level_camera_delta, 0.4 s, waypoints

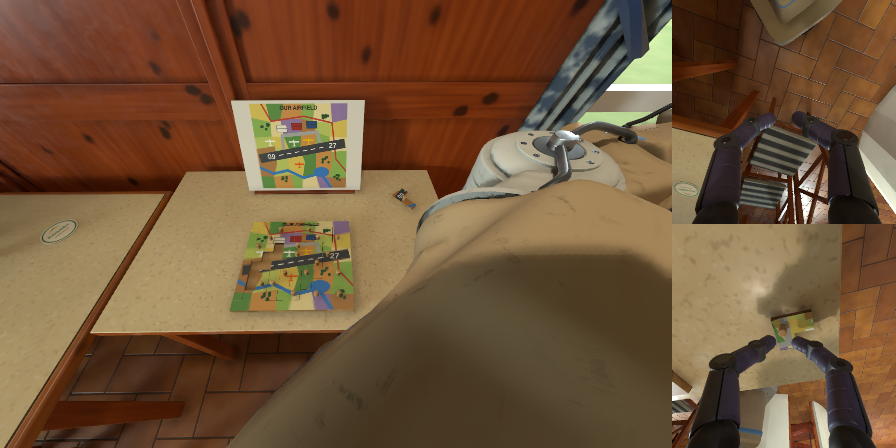R 302 558 306, -4 99 -13, 96 0 -27, 18, tips 0 -17 146, 0 17 147. L -439 465 -199, 0 100 0, 37 0 -93, 18, tips 0 17 146, 0 -17 146. Base. Head -51 52. Camera 613, 0 79 62, 100 0 0

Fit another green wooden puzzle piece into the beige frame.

R498528500500500500499t500500500i500499500 L500500500500500500500t500500500i500500500 B500500500 E501500
